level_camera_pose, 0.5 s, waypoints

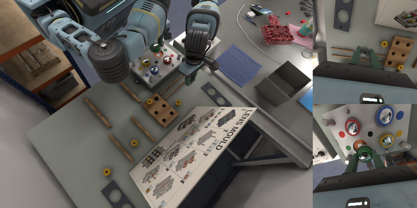R 35 606 562, 0 100 0, -75 0 -66, 40. L 189 611 377, 14 98 -15, -75 0 -67, 26. Base. Camera 712, 6 92 39, 100 -6 0
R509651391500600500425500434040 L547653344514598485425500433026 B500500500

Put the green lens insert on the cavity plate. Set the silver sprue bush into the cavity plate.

R508651391500600500425500434030 L547652345514598485424501435015 B514497531
